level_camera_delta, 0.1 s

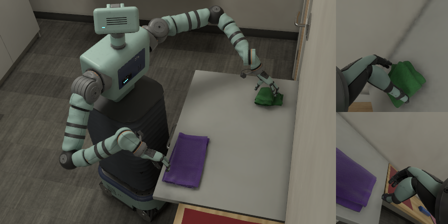R -159 1420 1025, 27 95 -13, 86 -30 -42, 31, tips 13 18 105, 18 61 105, 3 61 105. L 336 1476 1484, 0 100 0, -87 0 49, 81, tips 13 11 103, 18 -89 104, 3 -90 105. Base. Camera 2320, -7 73 68, 100 10 0

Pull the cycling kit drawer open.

R500500500500500500499t500500500i500500500m500500500 L503526503500499500500t500499500i500500500m500500500 B500500500
